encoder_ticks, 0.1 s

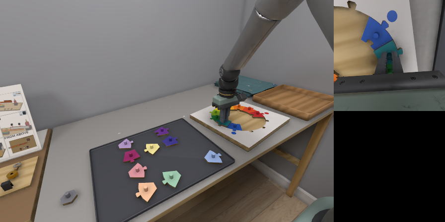R joints 22 38 2 103 -2 39 -13, 527 -177 44, 0 0 -100, 10 100 0, 11. Torso joints 496. Base. Camera 95 323 437, 79 -39 -47, -47 -88 -7
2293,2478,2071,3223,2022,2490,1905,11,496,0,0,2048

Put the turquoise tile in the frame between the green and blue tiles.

2292,2485,2071,3225,2022,2481,1906,0,496,0,0,2048
